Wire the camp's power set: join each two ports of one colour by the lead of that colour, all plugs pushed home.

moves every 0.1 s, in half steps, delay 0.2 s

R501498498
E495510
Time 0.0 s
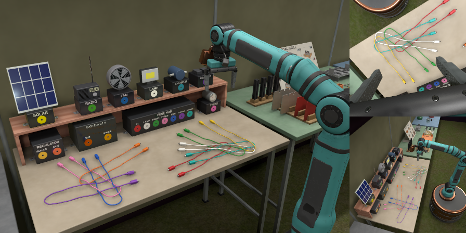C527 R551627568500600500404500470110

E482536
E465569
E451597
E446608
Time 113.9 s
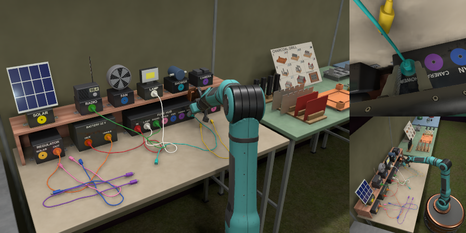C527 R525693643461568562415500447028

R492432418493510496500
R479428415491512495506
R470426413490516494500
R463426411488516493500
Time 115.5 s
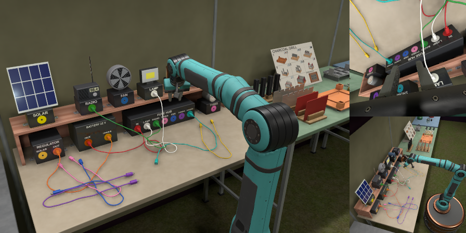C527 R498643582493588548401500484034

R462450439488512498500
R476468461492508499500
R490484479
hold
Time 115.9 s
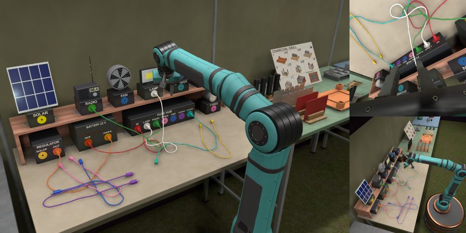C527 R491634571497591542400501492034

hold
hold
R495504490502504502500
R489512479504510502500
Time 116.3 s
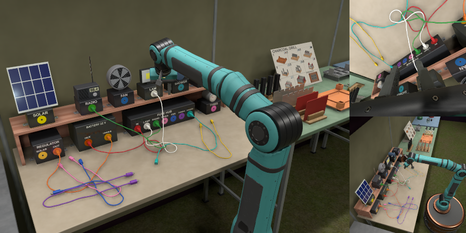C527 R491633569498591541400501493034

R477526456506520500500
R467540438510528500500
R457550421512536498500
R455556413514540500500
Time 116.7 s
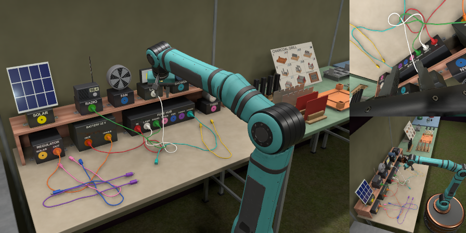C527 R487637564501590544400500503034

R452560410514542499500
R450560408514542498500
R450560408513542495500
R450560408513542494500
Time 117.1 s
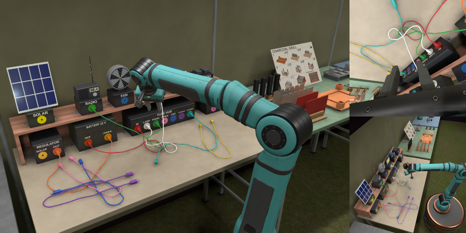C527 R478648547515585550404500530034

R449562408513542494500
R450562406513544495500
R450560407513544494500
R451560406511544491500
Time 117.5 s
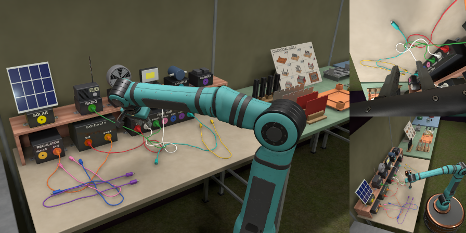C527 R470657534529581551413500550034

R451562408511544491500
R450564407510544490500
R452566407508544491500
R453570409507542490500
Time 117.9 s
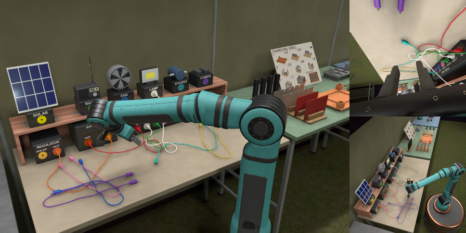C527 R460670516547574547431499572034

R462576417505540488500
R471580431505536491500
R485568455503526492500
R499552476500516496500
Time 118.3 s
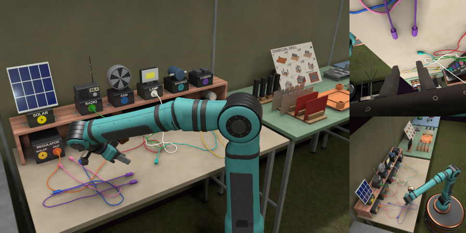C527 R454681504560570539446499584034

R505528491
hold
hold
hold
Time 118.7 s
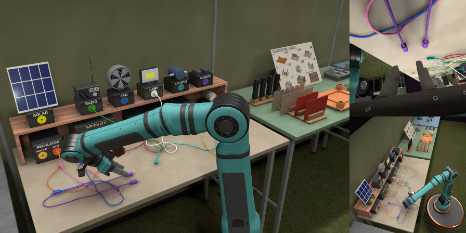C527 R454688501564568535452499588034

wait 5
R511504501
R519512506499500502500
R532530513498500504500
R539542517
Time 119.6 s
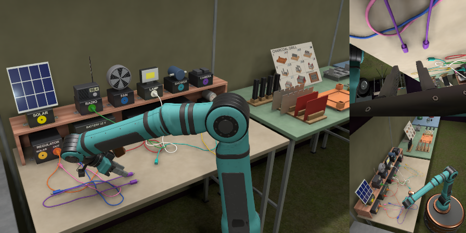C527 R455689502564569535452500588034

R539554516498500504500
R532552513
R521544507
R510534503499498502500
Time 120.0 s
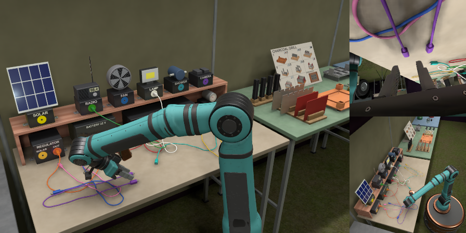C527 R461697505563570534452500588034

R504520500
hold
hold
R503498499500500500466
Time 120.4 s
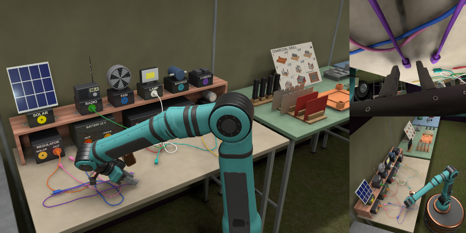C527 R462702505562571534452500588034

hold
hold
hold
hold
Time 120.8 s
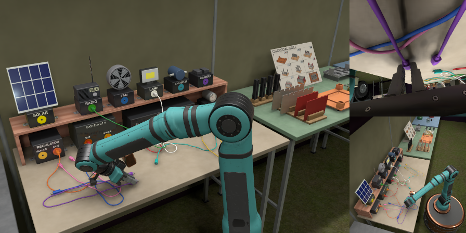C527 R462702505562571534452500588012

hold
R501482498
R503464499
R506436501500498500500
R511416504500496500500
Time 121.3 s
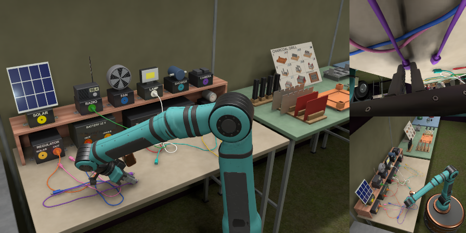C527 R462700505562571534452500588012

R519398511502490501500
R526392515502486501500
R534386517500482500500
R539384521501480498500
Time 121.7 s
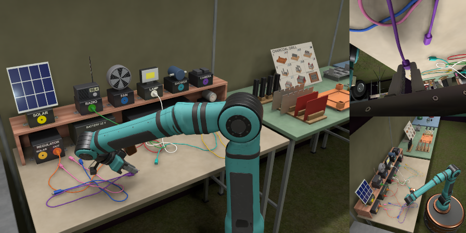C527 R464685507560571537448500585012

R544380524501478498500
R547376528501476498500
R551374528501474498500
R552372531503472500500
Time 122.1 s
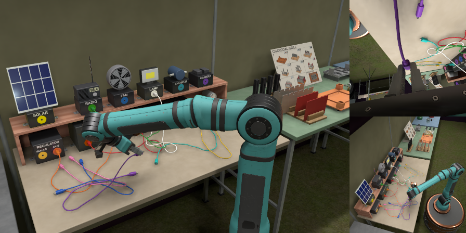C527 R471665511555571544437500578012

R555374534503470500500
R556376539503470500500
R560380548501466499500
R563386556501464499500
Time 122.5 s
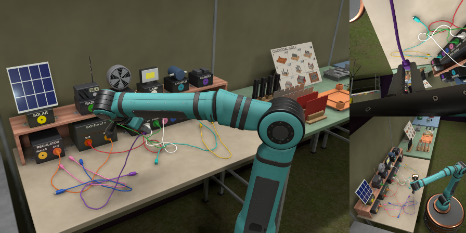C527 R479644517547570553425500566012

R568396568503460500500
R569408579503456500500
R570430591504454500500
R568450599504452500500
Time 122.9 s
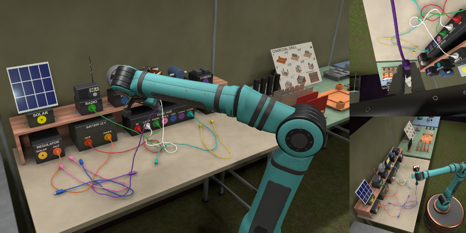C527 R490626528534570562412500548012

R564476605504452500500
R560498608504454500500
R554520611504456501500
R551540614504458499500
